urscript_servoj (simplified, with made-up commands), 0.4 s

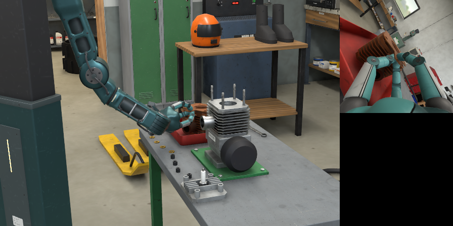R joints 49 8 47 83 -69 -57, 497 -179 101, 99 -15 3, -14 -85 50, 0, tips 0 -6 150, 8 5 152, -5 3 151. Torso joints 770. Base. Camera -1030 -1163 664, 78 55 -30, 57 -82 -3
servoj([0.8548, 0.1339, 0.8149, 1.4513, -1.2042, -0.9980])
rq_move(255)
set_thumb([0.000, -0.006, 0.150])
set_index([0.008, 0.005, 0.152])
set_middle([-0.005, 0.003, 0.151])
set_torso([0.770])
set_base([0.000, 0.000, 0.0000])

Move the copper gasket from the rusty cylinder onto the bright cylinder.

servoj([0.8573, 0.0933, 0.9242, 1.4782, -1.2297, -0.9819])
rq_move(184)
set_thumb([0.000, 0.021, 0.129])
set_index([-0.029, -0.017, 0.114])
set_middle([0.030, -0.017, 0.114])
